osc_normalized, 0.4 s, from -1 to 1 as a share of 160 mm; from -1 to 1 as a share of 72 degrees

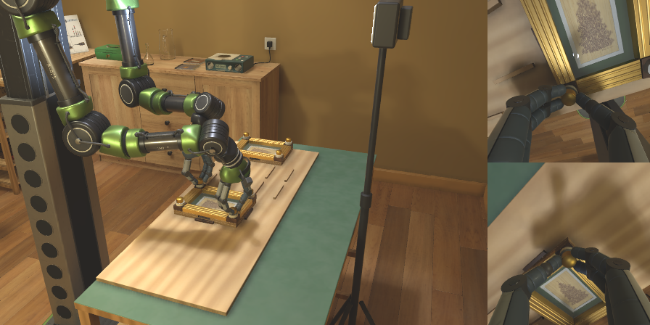R 547 -121 889, -6 -5 -100, -66 -75 8, 12, tips 0 -17 145, 12 12 145, -12 13 146. L 390 26 889, 5 6 -100, -56 -83 -7, 13, tips 0 17 145, 12 -12 145, -12 -14 145. Camera 888 -1212 1572, -25 87 -43, 96 27 -1

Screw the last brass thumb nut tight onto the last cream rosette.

[0.000, -0.001, 0.001, -0.001, -0.001, 0.293, 0.74, 0.000, -0.060, 0.019, 0.000, 0.035, 0.009, 0.000, 0.042, 0.012, -0.001, -0.002, -0.001, -0.001, 0.000, 0.285, 0.73, 0.000, 0.054, 0.015, 0.000, -0.024, 0.005, 0.000, -0.023, 0.005]
